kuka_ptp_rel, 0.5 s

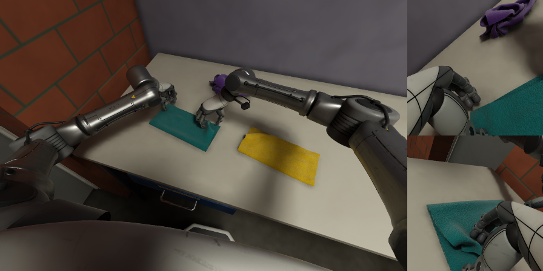R joints 67 24 -71 84 98 -59 -48, 591 81 852, -1 0 -100, -34 94 0, 45, tips 14 20 134, 25 81 135, 7 81 135, -12 81 131. L joints 30 49 -38 104 37 -65 36, 667 299 851, -3 0 -100, -98 20 3, 45, tips 14 -20 134, 25 -81 135, 7 -81 135, -11 -81 131. Torso joints 749. Base. Head 12 55. Camera 127 17 1436, 56 12 -82, 21 -98 0

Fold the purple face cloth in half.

R: PTP_REL {A1 2.07, A2 4.00, A3 0.33, A4 7.62, A5 -3.48, A6 2.92, A7 13.05}
R: GRIP(45.0)
L: PTP_REL {A1 2.65, A2 2.84, A3 0.98, A4 3.74, A5 3.59, A6 -3.76, A7 1.44}
L: GRIP(44.8)
SET_torso({t1 1.0})
